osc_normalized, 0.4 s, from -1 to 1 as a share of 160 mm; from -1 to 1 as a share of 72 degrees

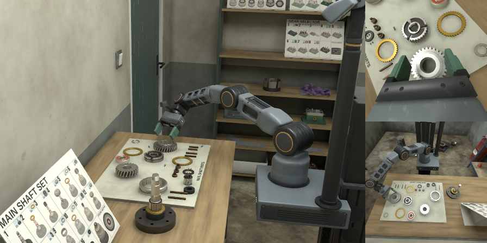R 597 -274 85, 34 71 -62, 90 -43 -1, 76. Base. Camera 269 1510 793, 13 -93 -34, -99 -15 2

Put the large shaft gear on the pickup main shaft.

[-0.001, 0.006, -0.026, 0.000, 0.000, 0.000, -0.62, 0.000, 0.000, 0.000]
